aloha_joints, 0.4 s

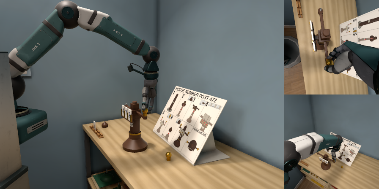R joints 64 35 85 59 -52, 274 -474 1035, -59 12 -80, 78 -17 -60, 24, tips 15 25 125, 24 63 126, 6 65 125. Torso joints 679. Base. Camera -612 -610 1278, 97 16 -19, 17 -99 0
[1.113, 0.615, 1.488, 1.030, -0.907, 0.25, 0.015, 0.025, 0.125, 0.024, 0.063, 0.126, 0.006, 0.065, 0.125, 0.679, 0.000, 0.000, 0.000]

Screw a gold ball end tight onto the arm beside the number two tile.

[1.113, 0.615, 1.488, 1.030, -0.907, 0.07, 0.016, 0.034, 0.122, 0.023, 0.059, 0.124, 0.006, 0.059, 0.123, 0.679, 0.000, 0.000, 0.000]
